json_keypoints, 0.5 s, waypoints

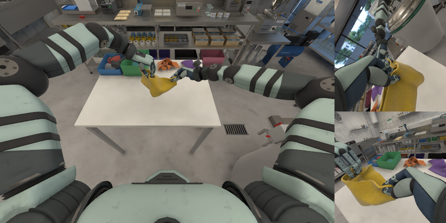R 585 -29 1028, -19 86 -48, 98 15 -12, 0, tips 12 31 105, 20 39 105, 2 40 106, -11 38 103. L 570 79 1063, 0 -17 -99, -2 98 -17, 0, tips 17 -29 105, 19 -43 106, 3 -40 105, -10 -38 102. Base. Head 0 56. Camera 127 0 1412, 56 0 -83, 0 -100 0
{"right": {"points": [607.8, -131.7, 1085.3, 575.3, -30.4, 1029.0, 594.9, -27.4, 1026.7], "thumb": [11.9, 30.6, 104.9], "index": [19.9, 39.5, 104.7], "middle": [2.3, 40.2, 106.1], "ring": [-10.8, 38.5, 102.6]}, "left": {"points": [570.0, 99.9, 1180.8, 569.6, 89.2, 1060.8, 570.1, 69.4, 1064.2], "thumb": [17.2, -28.9, 105.3], "index": [19.0, -43.4, 105.9], "middle": [3.0, -39.9, 105.4], "ring": [-10.3, -38.4, 102.5]}, "base": [0.0, 0.0, 0.000], "head": [0.000, 0.978]}

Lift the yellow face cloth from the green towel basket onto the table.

{"right": {"points": [597.7, -126.5, 1137.4, 580.9, -39.9, 1055.4, 600.4, -36.1, 1057.8], "thumb": [14.2, 50.3, 97.3], "index": [15.9, 28.6, 100.3], "middle": [3.8, 33.6, 102.7], "ring": [-10.7, 39.2, 101.7]}, "left": {"points": [569.5, 102.1, 1174.1, 572.4, 89.4, 1054.4, 577.0, 70.4, 1058.2], "thumb": [15.5, -53.3, 95.3], "index": [15.9, -28.2, 99.1], "middle": [3.9, -33.7, 102.3], "ring": [-10.7, -38.8, 102.1]}, "base": [0.1, 0.0, 0.000]}
